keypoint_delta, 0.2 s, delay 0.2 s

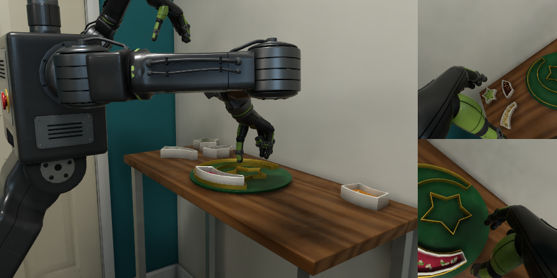R 120 259 999, -2 100 2, 82 1 58, 73, tips 15 3 124, 24 91 126, 6 91 126, -10 41 66, -22 39 60. L -119 -66 1228, 0 100 0, -84 0 -55, 96, tips 15 12 123, 21 -106 124, 4 -106 125, -13 -107 122, -28 -104 102. Base. Camera 360, 0 21 98, 100 0 0

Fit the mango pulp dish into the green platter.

R600501466491500498515499500t500494500i500505500m500505500r500500500l500500500 L500500500500500500500500500 B500500500
